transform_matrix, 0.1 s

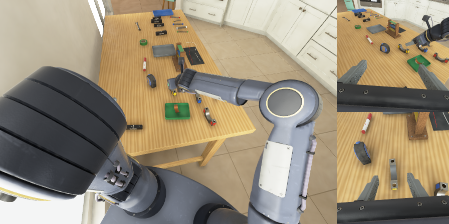R 565 224 108, 55 44 -71, 63 -77 0, 60. L 253 385 267, 90 -12 -42, -14 -99 -2, 110. Camera 38 30 642, 53 23 -82, 41 -91 0
right matrix: 0.550 0.632 0.545 0.565 0.450 -0.775 0.444 0.224 0.703 0.001 -0.711 0.108; gripper: 0.060
left matrix: 0.418 -0.140 0.898 0.253 -0.073 -0.990 -0.120 0.385 0.906 -0.016 -0.424 0.267; gripper: 0.110

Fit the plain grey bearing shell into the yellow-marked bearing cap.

right matrix: 0.552 0.632 0.543 0.560 0.452 -0.775 0.443 0.221 0.701 0.001 -0.713 0.115
left matrix: 0.417 -0.139 0.898 0.253 -0.074 -0.990 -0.119 0.385 0.906 -0.017 -0.423 0.267
